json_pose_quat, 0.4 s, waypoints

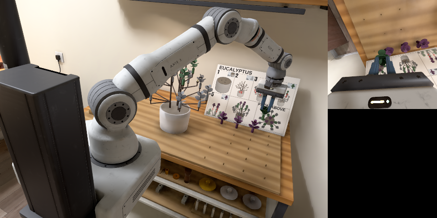R 639 -408 1022, 7 -2 -100, 14 99 -1, 19. Base. Camera -368 -353 1466, 80 36 -48, 44 -90 5
{"arm": {"position": [0.639, -0.408, 1.022], "rotation": [0.035, 0.069, 0.997, -0.005], "gripper": 0.019}, "base": [0.000, 0.000, 0.000]}

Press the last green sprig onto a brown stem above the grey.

{"arm": {"position": [0.586, -0.297, 1.116], "rotation": [0.032, -0.154, 0.987, 0.004], "gripper": 0.000}}
